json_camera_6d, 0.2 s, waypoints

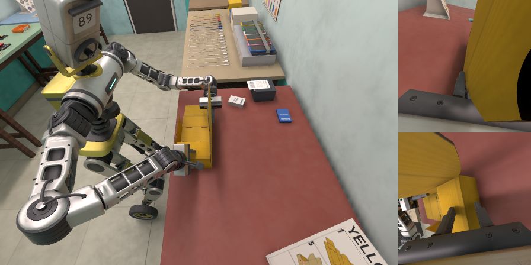R -25 106 760, 38 9 92, 3 99 -11, 45. L 59 -53 919, 1 98 -21, -99 4 10, 3. Base. Camera 731, -7 -64 -77
{"right": {"position": [-0.025, 0.106, 0.760], "rotation": [0.926, -0.065, -0.371, 0.027, 0.994, -0.109], "gripper": 0.045}, "left": {"position": [0.059, -0.053, 0.919], "rotation": [-0.102, -0.209, -0.973, -0.995, 0.035, 0.097], "gripper": 0.003}, "base": [0.000, 0.000, 0.000]}

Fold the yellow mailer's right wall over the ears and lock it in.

{"right": {"position": [-0.024, 0.107, 0.768], "rotation": [0.927, -0.132, -0.350, 0.009, 0.943, -0.334], "gripper": 0.045}, "left": {"position": [0.059, -0.051, 0.919], "rotation": [-0.110, -0.198, -0.974, -0.994, 0.043, 0.103], "gripper": 0.000}, "base": [0.000, 0.000, 0.000]}
